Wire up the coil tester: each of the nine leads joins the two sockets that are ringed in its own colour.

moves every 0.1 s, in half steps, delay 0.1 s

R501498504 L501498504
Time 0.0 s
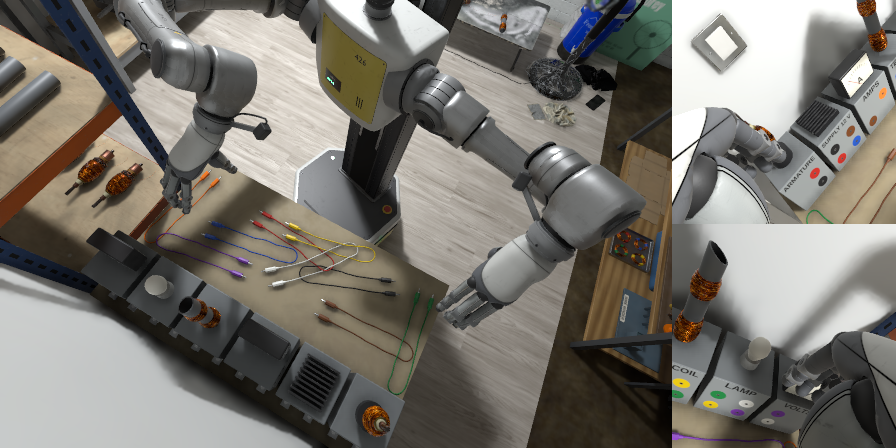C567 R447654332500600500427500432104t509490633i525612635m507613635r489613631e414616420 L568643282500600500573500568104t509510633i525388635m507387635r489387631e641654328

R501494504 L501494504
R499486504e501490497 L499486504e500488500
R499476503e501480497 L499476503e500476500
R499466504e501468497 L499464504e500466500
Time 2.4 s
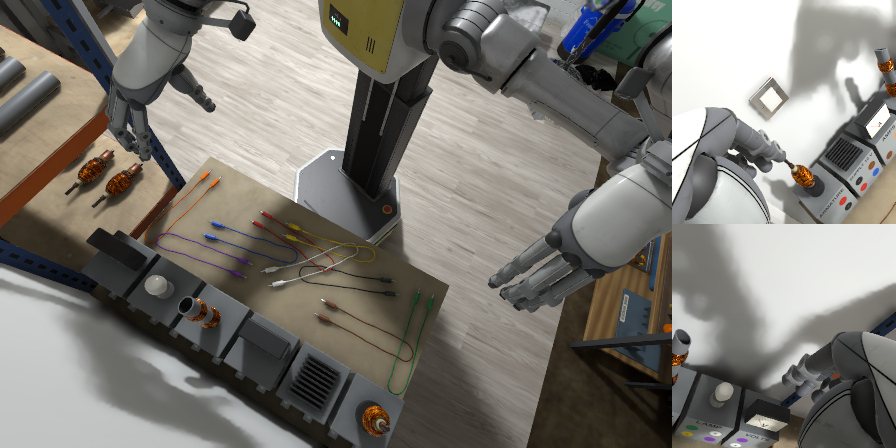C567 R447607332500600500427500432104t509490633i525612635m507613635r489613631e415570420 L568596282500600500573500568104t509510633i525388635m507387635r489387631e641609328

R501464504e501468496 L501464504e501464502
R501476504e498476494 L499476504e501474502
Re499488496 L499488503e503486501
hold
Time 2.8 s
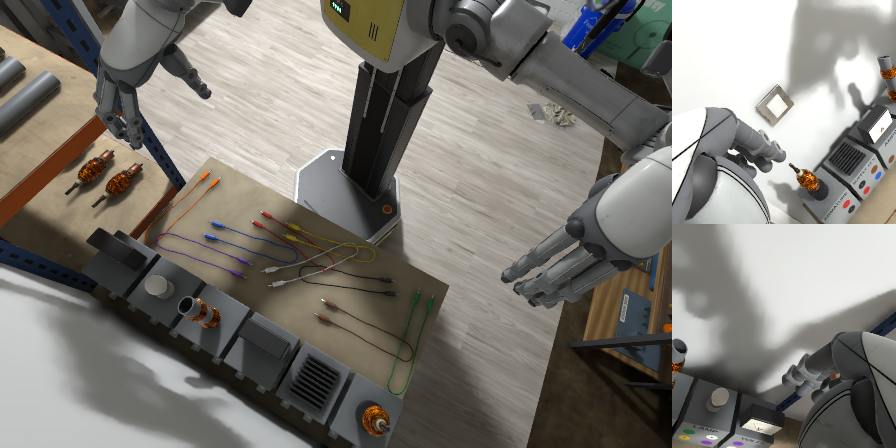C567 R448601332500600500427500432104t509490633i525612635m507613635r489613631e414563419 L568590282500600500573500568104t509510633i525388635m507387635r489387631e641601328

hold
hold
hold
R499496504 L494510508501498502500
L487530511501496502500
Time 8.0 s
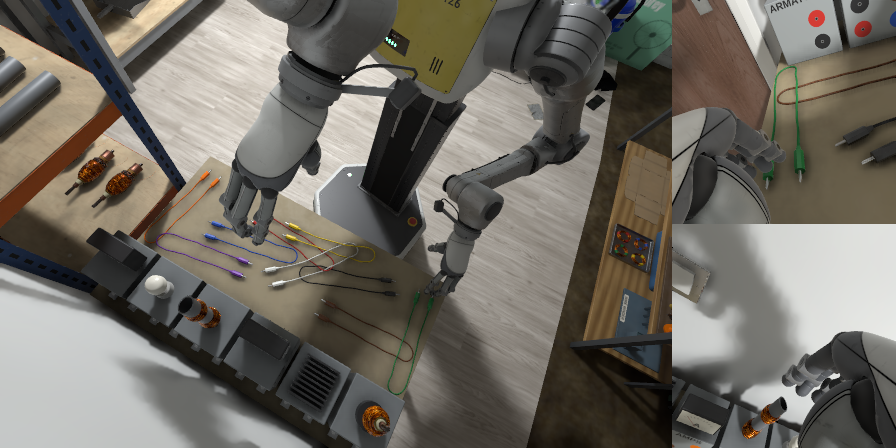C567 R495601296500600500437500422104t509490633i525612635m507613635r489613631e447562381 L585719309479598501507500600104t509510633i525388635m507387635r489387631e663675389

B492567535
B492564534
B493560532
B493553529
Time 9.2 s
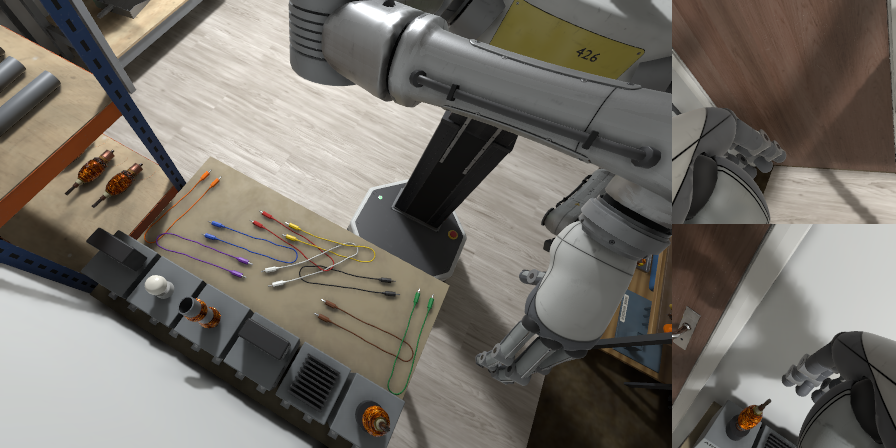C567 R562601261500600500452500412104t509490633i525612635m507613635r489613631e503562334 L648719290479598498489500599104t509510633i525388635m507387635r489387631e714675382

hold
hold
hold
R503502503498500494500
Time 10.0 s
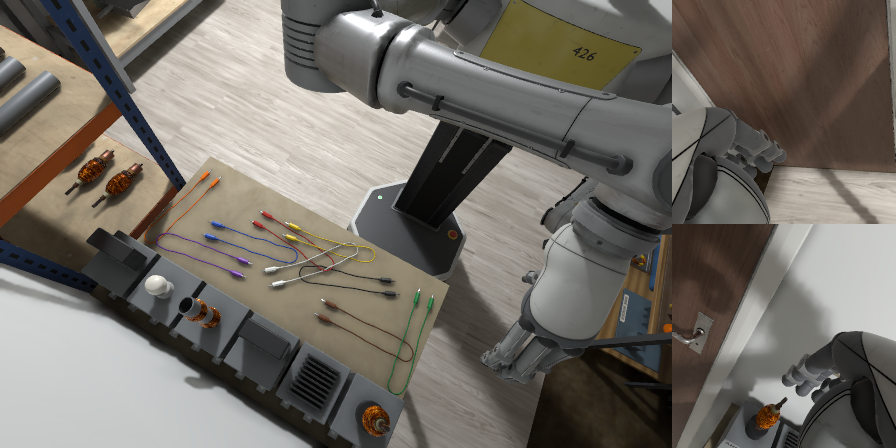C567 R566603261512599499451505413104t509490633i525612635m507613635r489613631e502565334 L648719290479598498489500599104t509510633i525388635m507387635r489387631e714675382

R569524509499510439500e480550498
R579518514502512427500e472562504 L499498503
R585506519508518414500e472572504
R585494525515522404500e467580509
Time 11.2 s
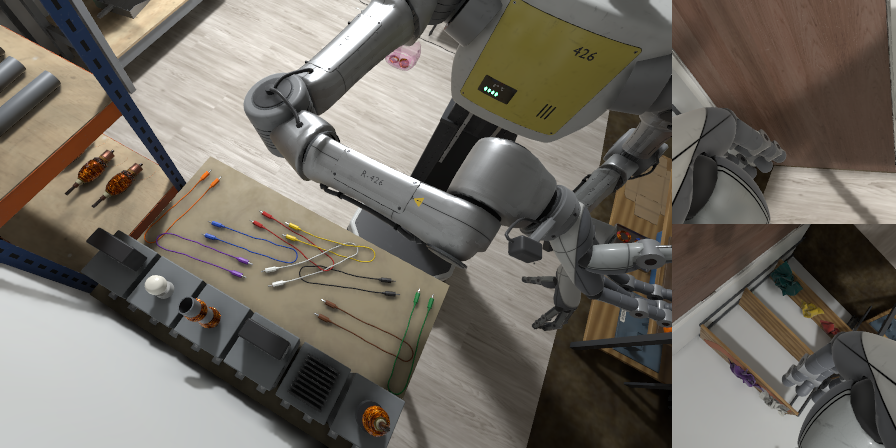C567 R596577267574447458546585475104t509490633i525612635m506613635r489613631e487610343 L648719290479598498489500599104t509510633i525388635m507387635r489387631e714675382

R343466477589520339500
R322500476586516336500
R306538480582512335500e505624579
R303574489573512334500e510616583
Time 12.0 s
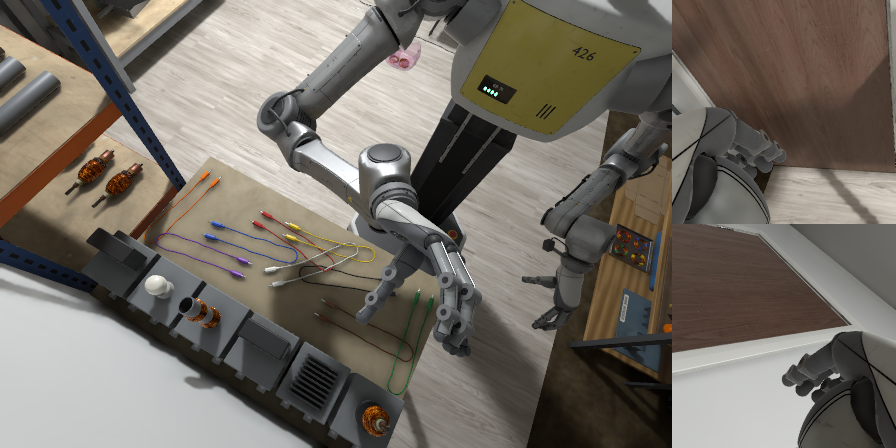C567 R521598260465518408543416467104t509490633i525612635m506613635r489613631e484652374 L648719290479598498489500599104t509510633i525388635m507387635r489387631e714675382

R370674570532544363500e523566587
R390672584528550375500e523554583
R408664594525556391500e523544577
R424652603522558407500e522536573
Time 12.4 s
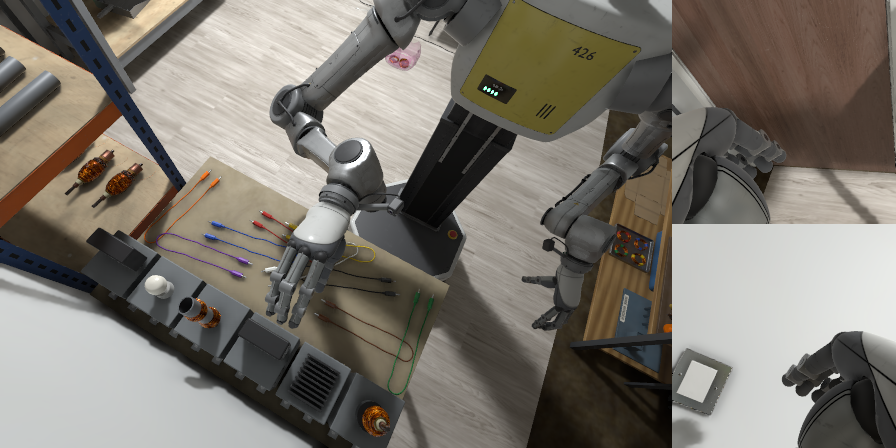C567 R496635275482564426450429451104t509490633i525612635m506613635r489613631e488665393 L648719290479598498489500599104t509510633i525388635m507387635r489387631e714675382

R440638606521558421500e519530565
R453622606521556433500e519524559
R464604602519552446500e515516550
R473582592518546460500e513512542
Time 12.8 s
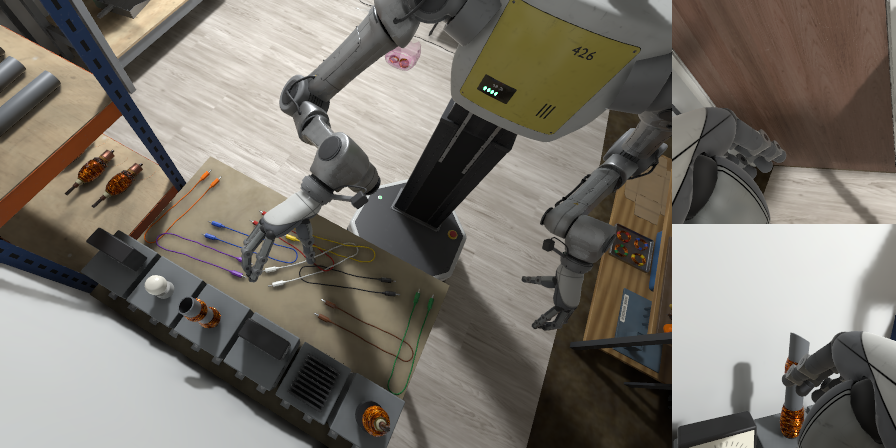C567 R485663297496580440407475473104t509490633i525612635m506613635r489613631e492672408 L648719290479598498489500599104t509510633i525388635m507387635r489387631e714675382

R482568581516540469500e510508535
R487550566513532476500e509504526
R493536551511524483500e507504519
R497520533507514491500e503502509
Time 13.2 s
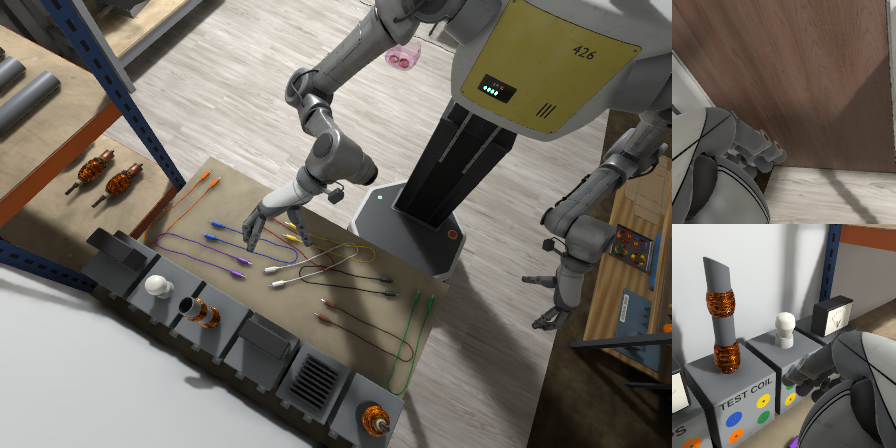C567 R482676312499585448400497497104t509490633i525612635m506613635r489613631e495674417 L648719290479598498489500599104t509510633i525388635m507387635r489387631e714675382

R499508515505508496500
hold
hold
hold
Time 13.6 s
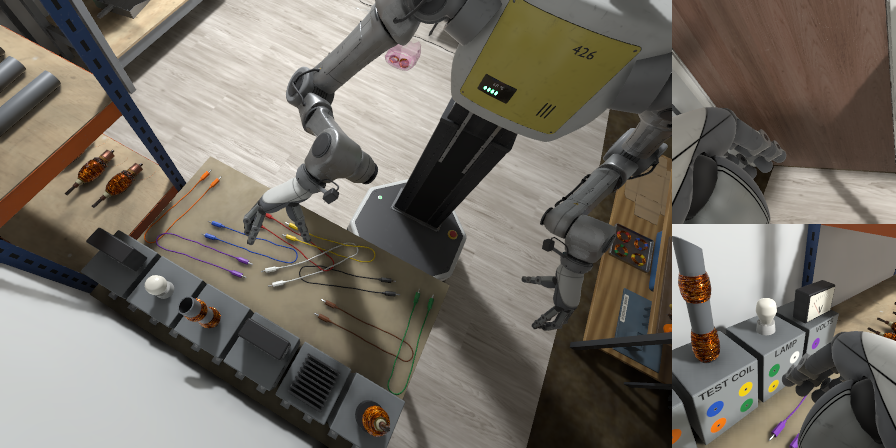C567 R481678315499587450400500502104t509490633i525612635m506613635r489613631e496674418 L648719290479598498489500599104t509510633i525388635m507387635r489387631e714675382

hold
hold
hold
R501496504
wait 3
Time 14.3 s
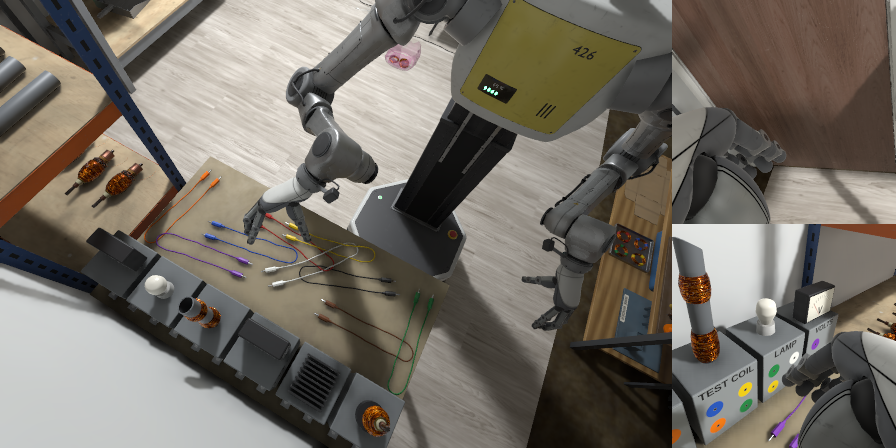C567 R481678315499587450400500502104t509490633i525612635m506613635r489613631e496674418 L648719290479598498489500599104t509510633i525388635m507387635r489387631e714675382

hold
Ri498500500m499490500r500496501
Ri495500500m499463491r499475499
Ri493500500m499441467r499439478
Ri494500499m501449450r500436450
Rm501472459r502460444
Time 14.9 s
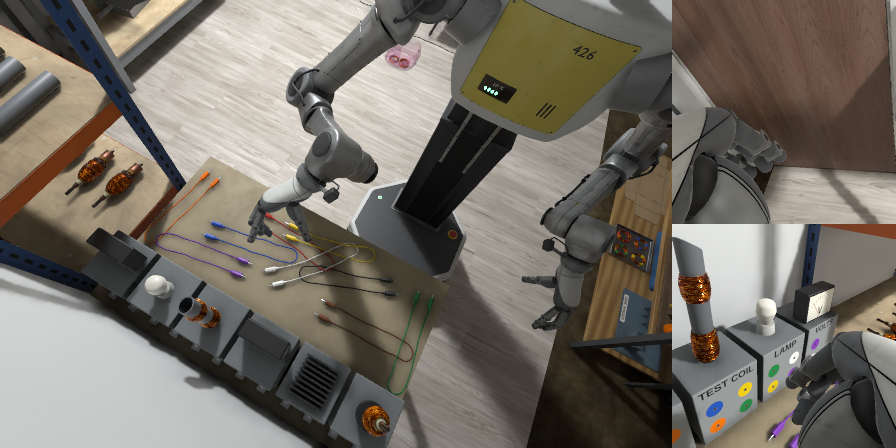C567 R481678315499587450400500502081t509490633i519612635m506563616r487567622e496674418 L648719290479598498489500599104t509510633i525388635m507387635r489387631e714675382

Rm501492477r502489461
Rm500499491r501499488
Rm500500496r500500496
R503500501t500504501i499500500
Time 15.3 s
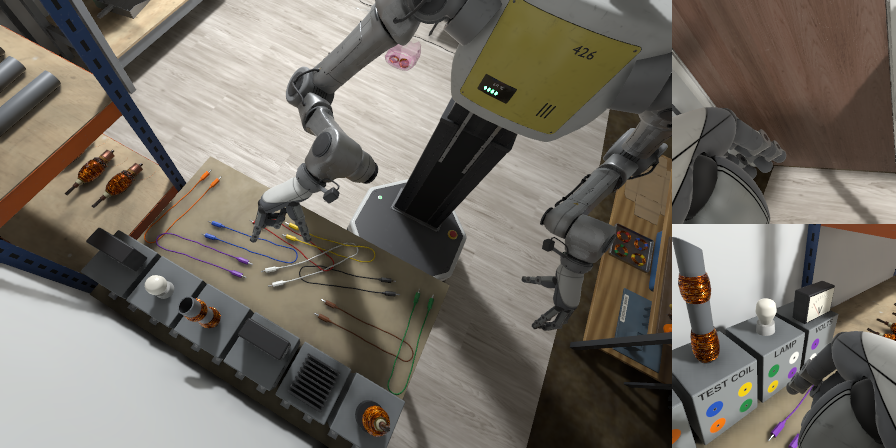C567 R481678315499587450400500502072t509490633i517608636m506547581r489543573e496674418 L648719290479598498489500599104t509510633i525388635m507387635r489387631e714675382

R505508502499508498500t501508501i499497500r500501498
R506518504499518498500t502510501i500494500
R510530503497528499500t502511500i500491500
R512538504497536499500t501509499i500491499e541528471
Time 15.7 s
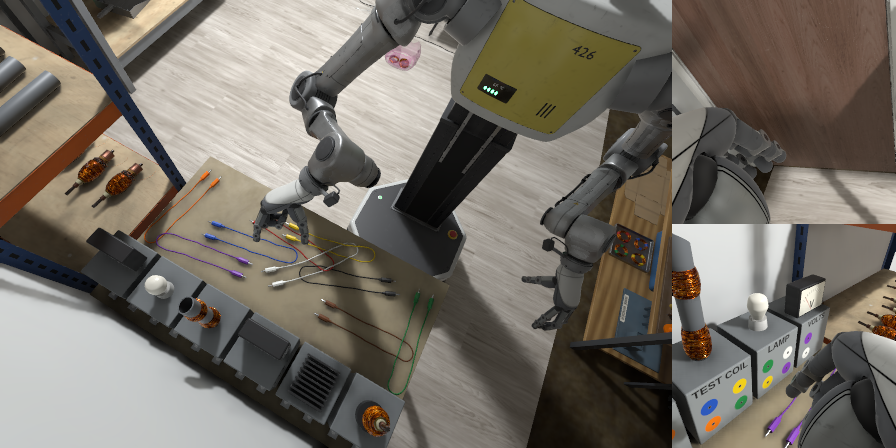C567 R482681316496587450401501510060t510499634i516602636m506547581r489543572e498676417 L648719290479598498489500599104t509510633i525388635m507387635r489387631e714675382

R515548505499544498500t502509497i500490496e551532463
R517554505499552496500t502509494i500490493e562534455
R518560504497556497500t502510491i500490490e584540451
R518562504495558498500t502510490i500491491e608544447
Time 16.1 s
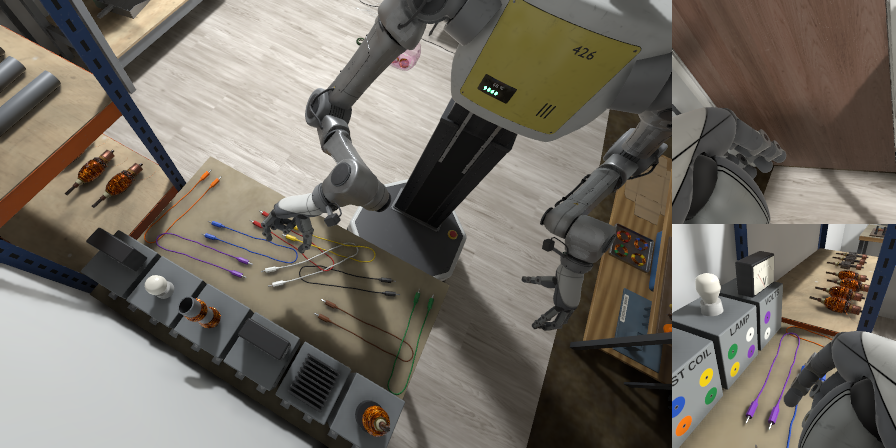C567 R484691316481586452409503542040t513512630i516589631m506547581r489544572e508682410 L648719290479598498489500599104t509510633i525388635m507387635r489387631e714675382

R518562504494558496500t502510494i500491495e623542446
R518562504494558494500t502509497i501490498e608528447
R517560507494556496500i501495500e581514452
R510560505492552496500t501504500i501495500e559504458
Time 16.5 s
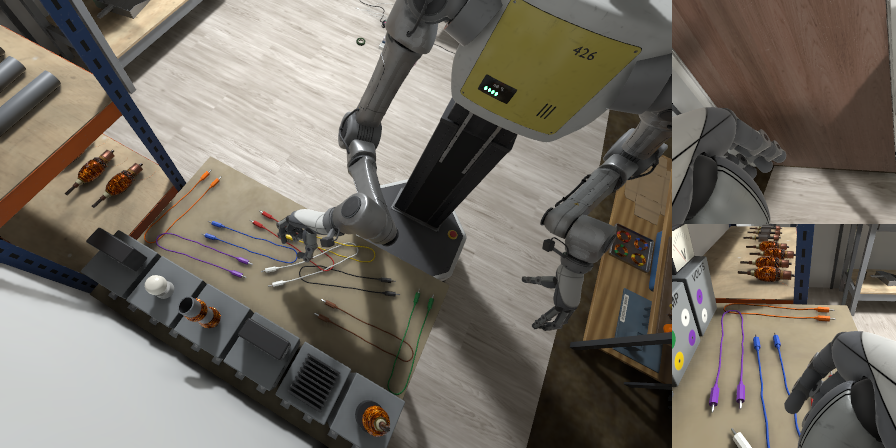C567 R487704317466585459433509574023t515523622i517577624m506547581r489544572e530690399 L648719290479598498489500599104t509510633i525388635m507387635r489387631e714675382

R503560503492544496500t501503500i501495500e543500466
R498558501495532498500t501504500i500496500
R495548498497518499500
R492532496i500496499m500500499
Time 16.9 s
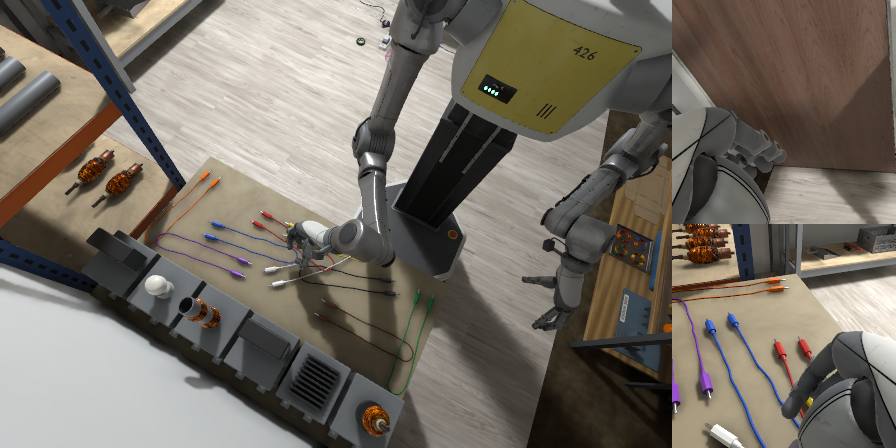C567 R487716318457584467456513589016t516528622i518572624m507547581r489544572e540691392 L648719290479598498489500599104t509510633i525388635m507387635r489387631e714675382

R496514499t500499500i500499500
Rt500501500i500501500
Ri500501500m500500501
hold
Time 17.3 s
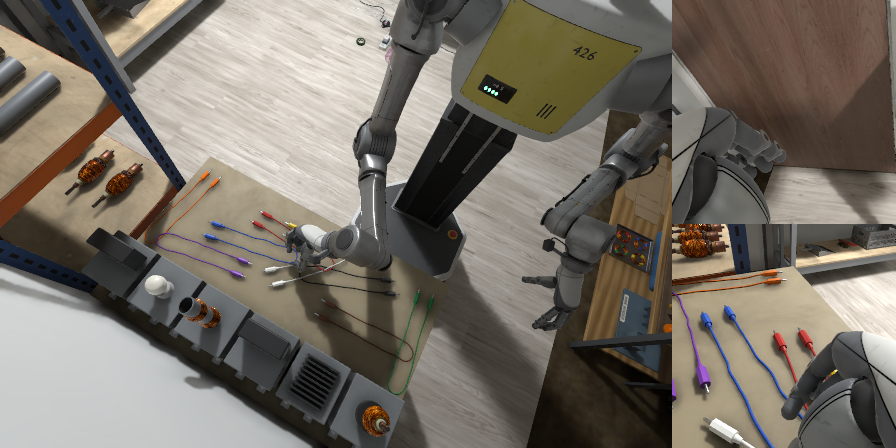C567 R487719317457584467457513590014t516529622i518572624m507547580r489544572e541691391 L648719290479598498489500599104t509510633i525388635m507387635r489387631e714675382

R496500499t500501500
R486502496
R473506490
R459510485
R448512480
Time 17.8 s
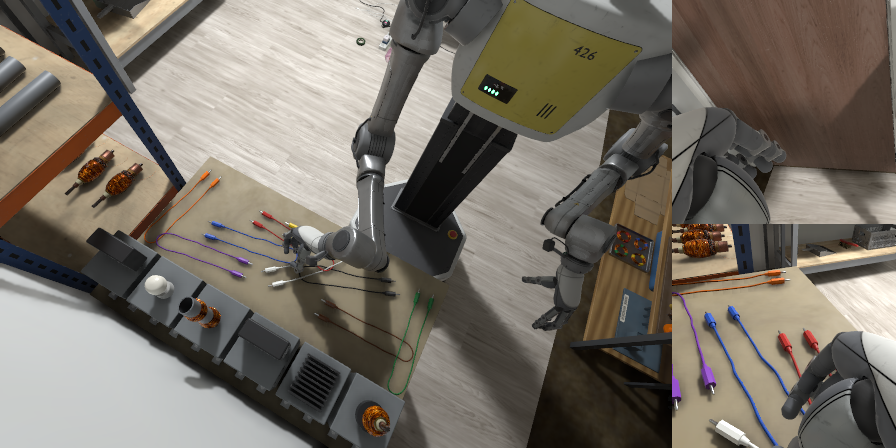C567 R484720316457584467457513590013t516530622i518572624m507547580r489544572e539690390 L648719290479598498489500599104t509510633i525388635m507387635r489387631e714675382

R448518480500498500500
R459524485
R476526492e481494494
R491526499
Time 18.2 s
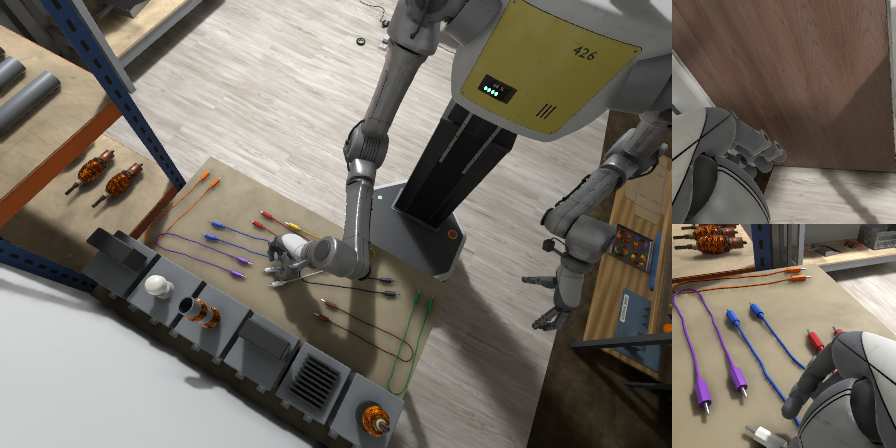C567 R474724312457584467457513589013t516530622i518572624m507547580r489544572e534688386 L648719290479598498489500599104t509510633i525388635m507387635r489387631e714675382

R498524501
R499520503
R501510502
hold
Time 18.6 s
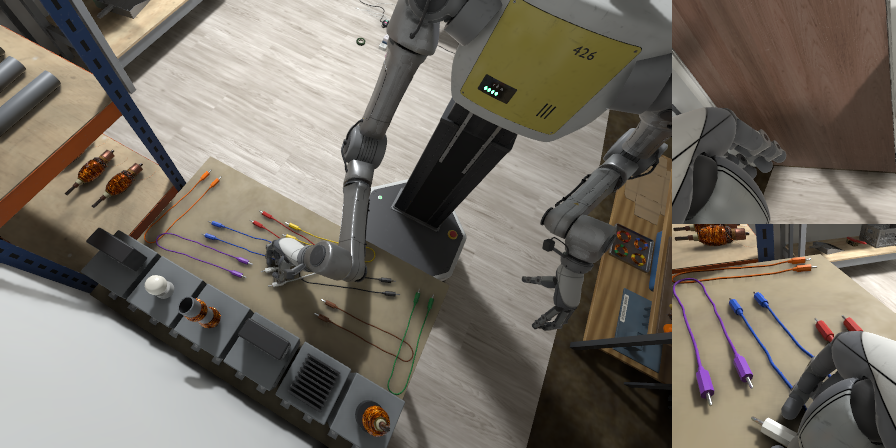C567 R473729311457584467457513589013t516530622i518572624m507547580r489544572e533688386 L648719290479598498489500599104t509510633i525388635m507387635r489387631e714675382

R501502502
hold
Rt500502500i499499501
Rt501505500i500496501
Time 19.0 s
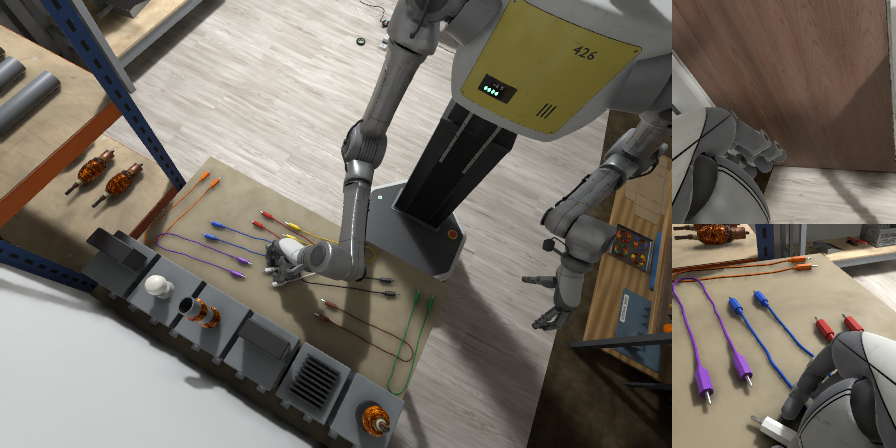C567 R473729311457584467457513589013t516530622i518571623m507547580r489544572e533688386 L648719290479598498489500599104t509510633i525388635m507387635r489387631e714675382

hold
Rt501505500i501496500
Rt501505500i501496500
Rt501505500i500496500
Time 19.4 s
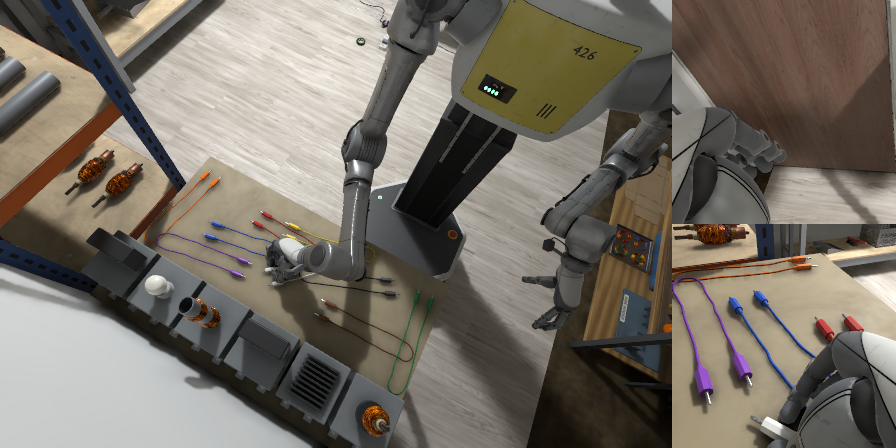C567 R473730311457584467457513589006t517535622i519567623m507547580r489544572e533688386 L648719290479598498489500599104t509510633i525388635m507387635r489387631e714675382

Rt501505500i500496500
Rt500501500i500499500
Rt500509497i501491496m500500498r500500498
Rt502517492i503484491m500500496r500500497
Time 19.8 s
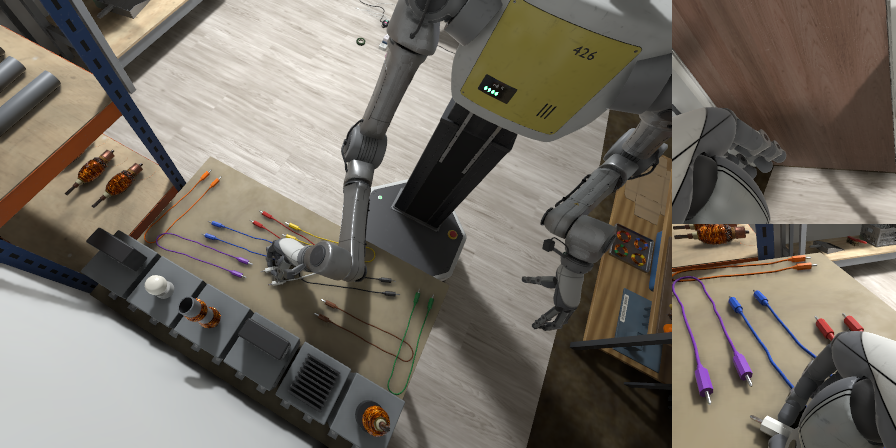C567 R473730311457584467457513589001t518538623i519564624m507547580r489544572e533688386 L648719290479598498489500599104t509510633i525388635m507387635r489387631e714675382

Rt502521491i504481489r500500497
Rt501513494i503487493m500500497r500500497
Rt500508498i501492497m500500497r500500497
Rt500508498m500500497r500500497
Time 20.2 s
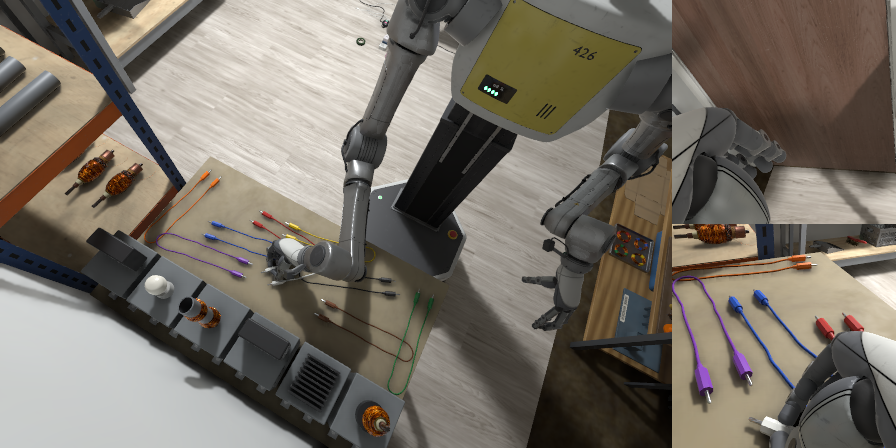C567 R473730311457584467457513589000t518541621i519563623m507547576r489544568e533688386 L648719290479598498489500599104t509510633i525388635m507387635r489387631e714675382

Rt500508498i501491496m500500497r500500497
Rt500509497i502490495m500500497r500501497
Rt500508497i502491496m500500497r500501497
Rt500508497m500500497r500501497
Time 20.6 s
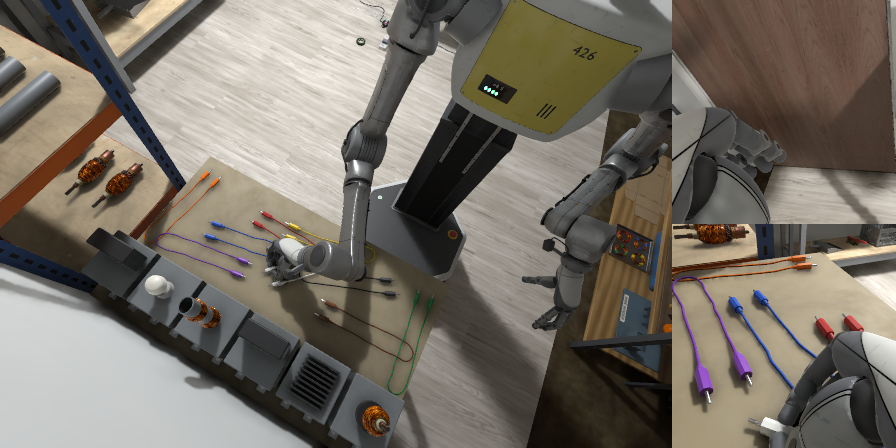C567 R473730311457584467457513589000t518540622i519563623m507547573r489544564e533688386 L648719290479598498489500599104t509510633i525388635m507387635r489387631e714675382

R501494502t500508497m500500497
R506480504501500502500t500508497m500501497r500501498
R513464506503500503500t500508497
R518450509506498504500t500508497m500501499r500502499
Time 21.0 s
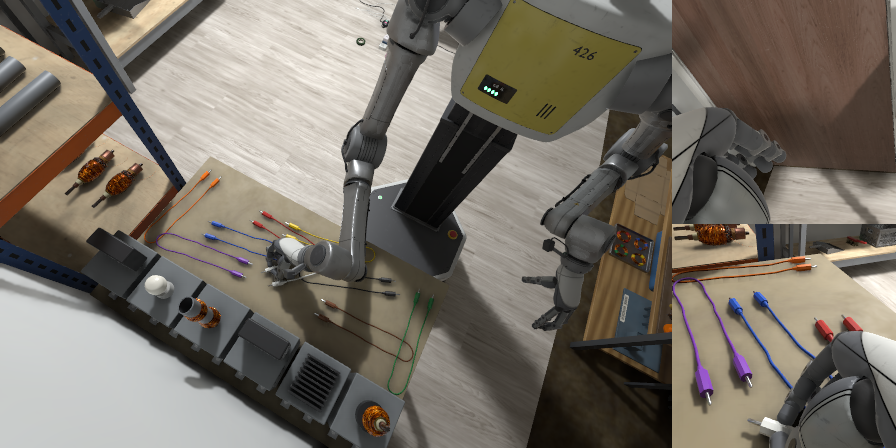C567 R473728311457584467457513589000t518540622i519563623m507547569r489545561e533688386 L648719290479598498489500599104t509510633i525388635m507387635r489387631e714675382

R522436507506492506500t500510497i501489495
R529418503508480512500t500512495i502487493e488502515
R533400497508468516500t501514495i503485492e476502523
R534388494508460523500t501517493i504483490e467500527
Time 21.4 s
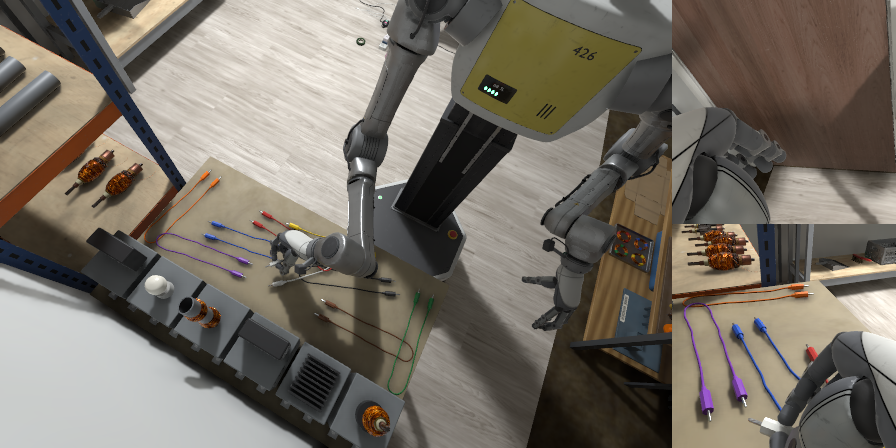C567 R478715312455583468450507586000t518540622i519563623m507548568r489547560e533688388 L648719290479598498489500599104t509510633i525388635m507387635r489387631e714675382

R537382491507456525500t501519492i503482489e461496527
R539380490505452526500t501520491i503481488e470496523
R537378491502450525500t501520491e490502520
R537378491499450528500t501520491e500504519
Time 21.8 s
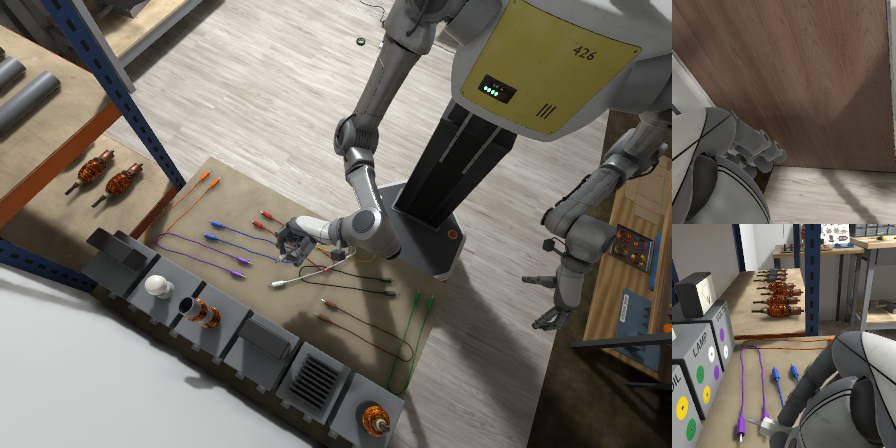C567 R485692310453578458427493568000t518540622i519562623m507548568r489547560e527688393 L648719290479598498489500599104t509510633i525388635m507387635r489387631e714675382

R536378489497452527500t501520491e505504513
R532380489494454525500t501520491e494498506
R526382489493458522500t501520491e499498496
R520386484492464520500t501520491e496496482
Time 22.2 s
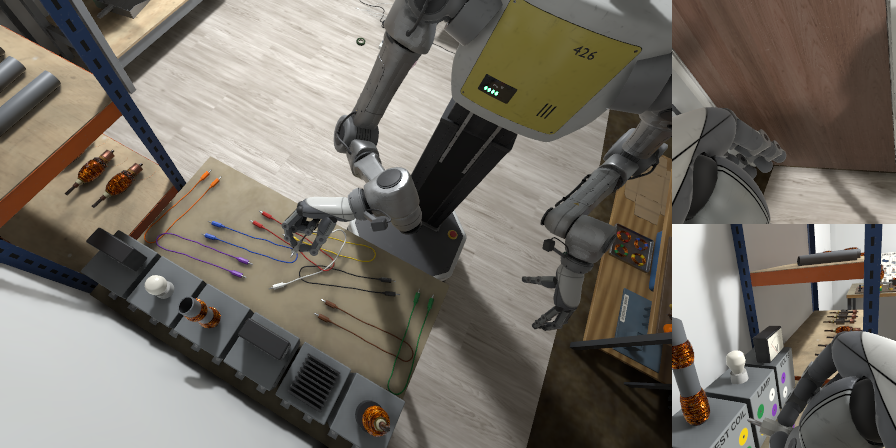C567 R493667307458570442411479540000t518540622i519562623m507548568r489547560e527688395 L648719290479598498489500599104t509510633i525388635m507387635r489387631e714675382

R515390482489470517500t501520491e483488470
R512394481488472515500t501520491e464480464
R512394481488474515500t501520491e457474458
R512394481488474513500t501520491e459470455
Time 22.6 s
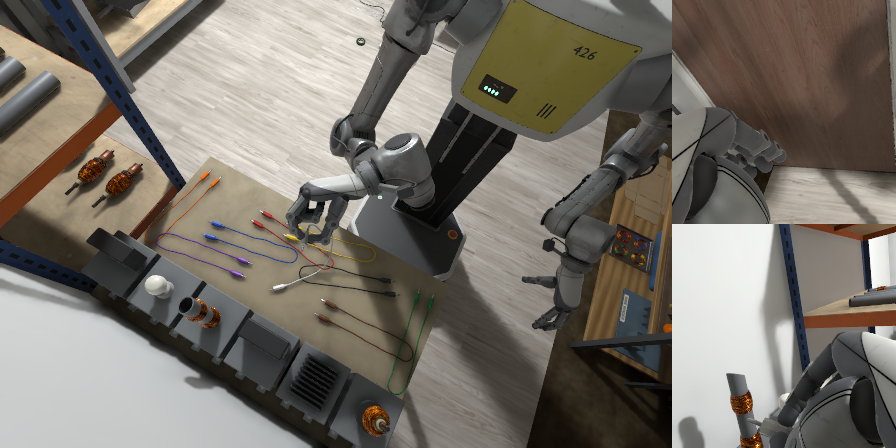C567 R497644303465561429407470521000t518540622i519562623m507548568r489547560e523686390 L648719290479598498489500599104t509510633i525388635m507387635r489387631e714675382

R511392483488472513500t501520491e458466453
R511394483487472511500t501520491e457462451
R511394483487472511500t501520491e457460450
R510394481487472511500t501520491e459454449
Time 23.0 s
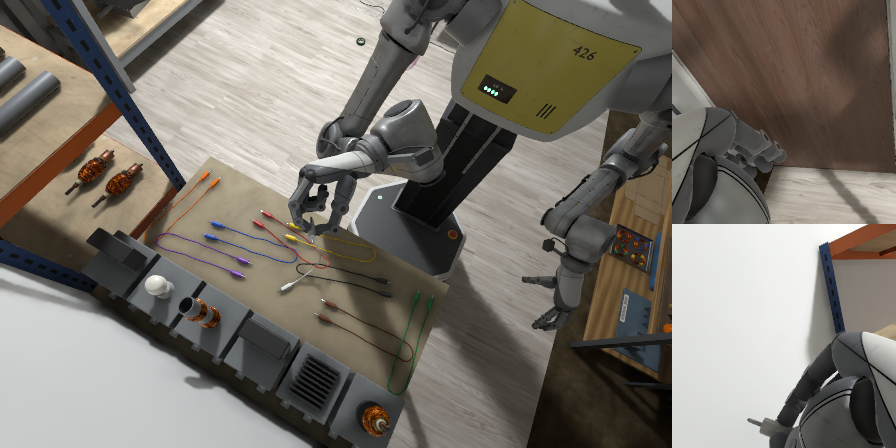C567 R499623298474553419407463505000t518540622i519562623m507548568r489547560e515679380 L648719290479598498489500599104t509510633i525388635m507387635r489387631e714675382

R511400483488474508500t501520491e462454452
R510412486488478508500t501520491e466456459
R507426489489480506500t501520491e474464469
R506446494493484505500t501520491e482474479
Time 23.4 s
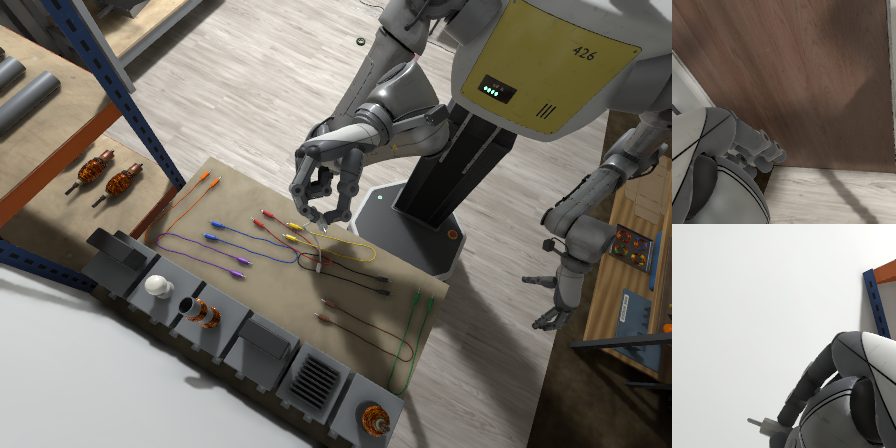C567 R502602293486545412410457492000t518540622i519562623m507548568r489547560e507670370 L648719290479598498489500599104t509510633i525388635m507387635r489387631e714675382

R504462499495490504500t501520491e488482485
R503482501t501520491e494492494
R501492502t501520491
Rt501520491
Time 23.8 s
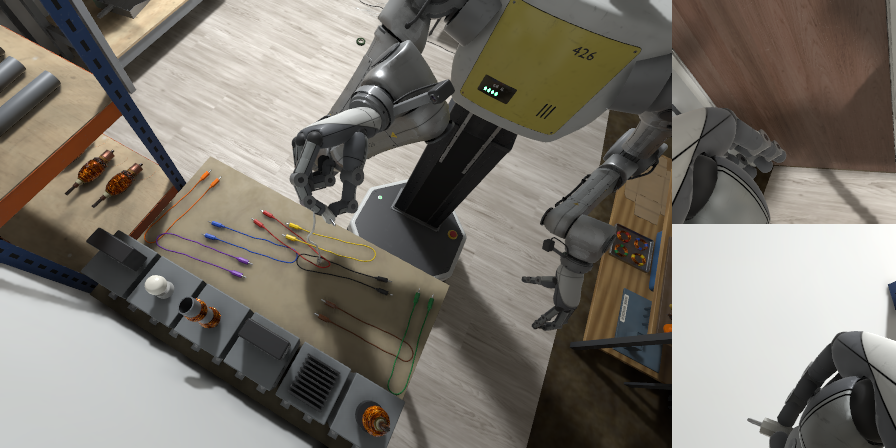C567 R503594292493541409412454486000t518540622i519562623m507548568r489547560e504666366 L648719290479598498489500599104t509510633i525388635m507387635r489387631e714675382

Rt501520491
Rt501520491
Rt500520491
R499500503t500520491
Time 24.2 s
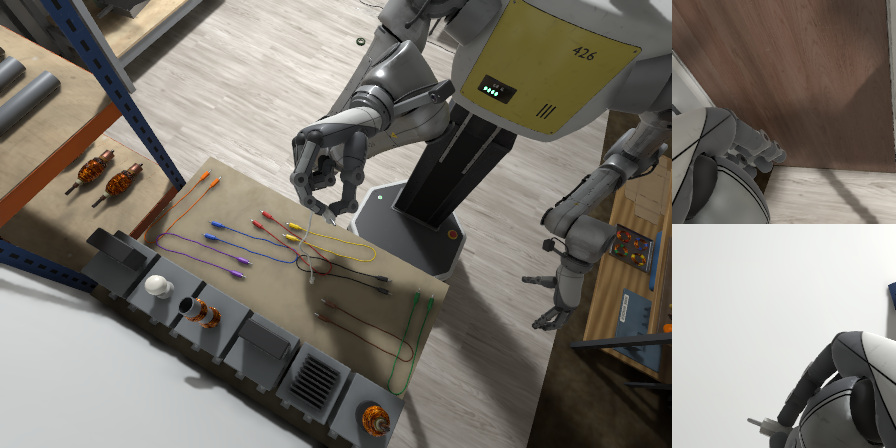C567 R503594292492541409412454487000t518540622i519562623m507548568r489547560e504666366 L648719290479598498489500599104t509510633i525388635m507387635r489387631e714675382

Rt500520491
R499500504t500520491
Rt500520491
Rt500520491
